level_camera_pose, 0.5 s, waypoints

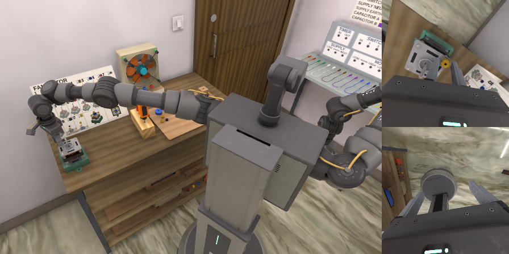R 580 848 727, 0 100 0, 81 0 -58, 110. L -594 816 776, 0 100 0, -81 0 59, 28. Base. Camera 1762, 2 67 74, 100 -2 0
R645712432500600500581500442110 L352704444500600500419500559028 B500500500

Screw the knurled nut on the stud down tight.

L351704444500600500412500452028
